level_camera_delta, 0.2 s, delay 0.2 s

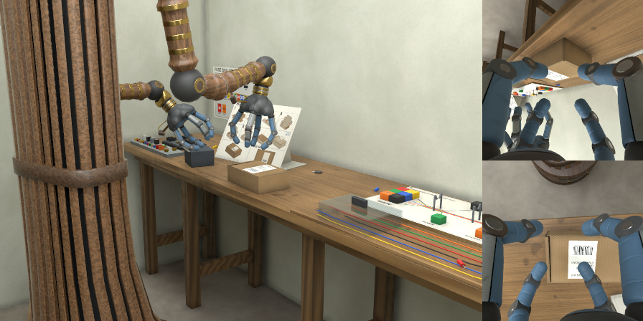R 31 400 1965, -20 97 -12, 22 16 96, 82, tips 0 -51 179, 50 0 179, 0 50 179, -50 0 179. L -159 425 2140, 69 71 -15, -34 50 80, 66, tips 0 43 178, 42 0 179, 0 -42 179, -42 0 178. Base. Camera 594, 0 23 97, 100 1 0

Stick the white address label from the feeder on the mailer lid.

R486493454499500501503t500499500i502500500m500502500r498500500 L476491500500500500504t500501500i503500500m500498500r498500500 B500500500
